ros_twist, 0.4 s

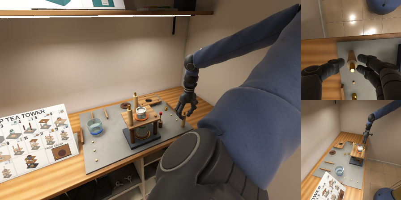R 225 -824 916, 0 0 -100, 68 74 0, 30, tips 0 -27 177, 15 26 178, -15 25 179. Base. Head -62 32. Camera 93 -89 1483, 40 -75 -53, -88 -47 0

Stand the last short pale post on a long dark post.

twist: {linear: {x: 0.001, y: 0.000, z: -0.010}, angular: {x: 0.00, y: 0.00, z: 0.00}}
gripper: {position: 0.015}
thumb: {thumb_x: 0.000, thumb_y: 0.005, thumb_z: 0.000}
index: {index_x: 0.000, index_y: -0.004, index_z: 0.000}
middle: {middle_x: 0.000, middle_y: -0.006, middle_z: 0.000}
cmd_vel: {linear: {x: 0.000, y: 0.000}, angular: {z: 0.000}}
head: {pan: 0.00, tilt: 0.00}
